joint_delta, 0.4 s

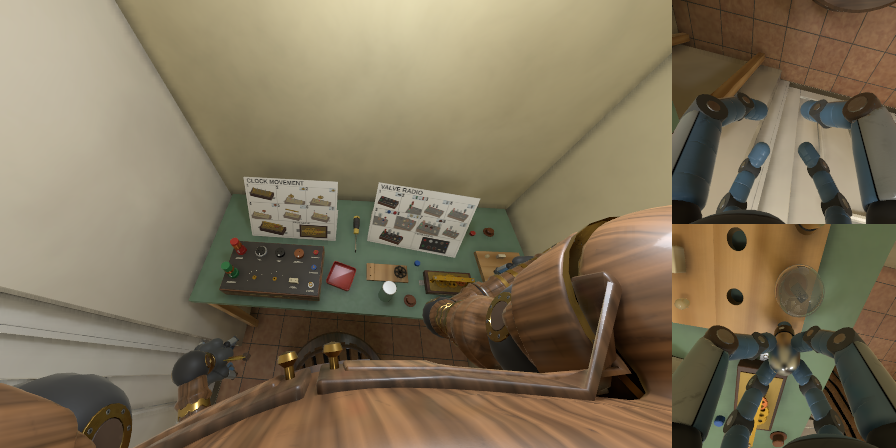R joints 35 12 42 98 -8 -107 149, 253 -735 108, 0 0 -100, -68 74 0, 30, tips 0 -26 179, 25 0 178, 0 24 179, -23 0 178. L joints 4 -47 15 129 4 -72 28, 213 390 36, 15 16 -98, -72 -66 -22, 59, tips 0 40 179, 39 0 179, 0 -39 179, -39 0 179. Torso joints 560. Base. Camera 100 -15 991, 53 -10 -84, -19 -98 0

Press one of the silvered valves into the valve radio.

R445432466673552436430485t500518490i476500486m500474485r523500487 L500500501500501500499501t500500500i500500501m500500500r500500500 B500500500
